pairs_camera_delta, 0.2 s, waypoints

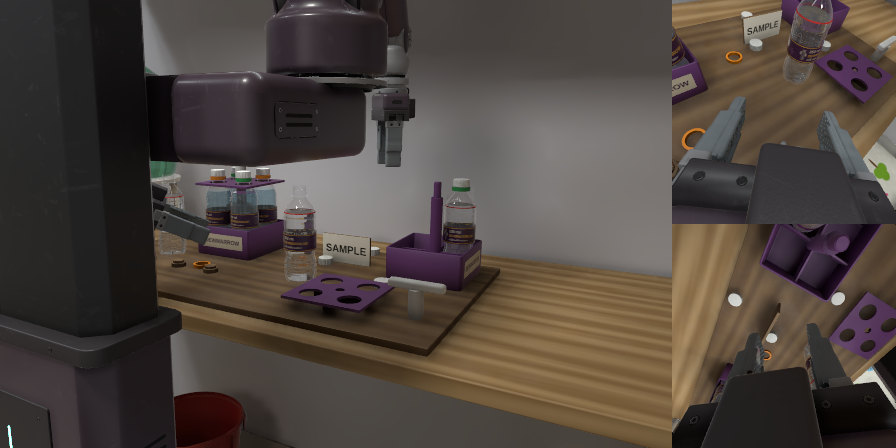R 102 -126 1041, 0 98 21, 18 21 -96, 48. L -244 11 966, 87 37 31, 26 18 -95, 80. Base. Camera 315, 0 -98 -20

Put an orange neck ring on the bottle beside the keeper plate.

R: position x=-79 y=+8 z=+26 rotation rx=-0.1 ry=-44.5 rz=-9.3 | L: position x=+0 y=+0 z=+0 rotation rx=+0.4 ry=-0.3 rz=-0.2 | base forward=+0 left=+0 turn_left=+0.0
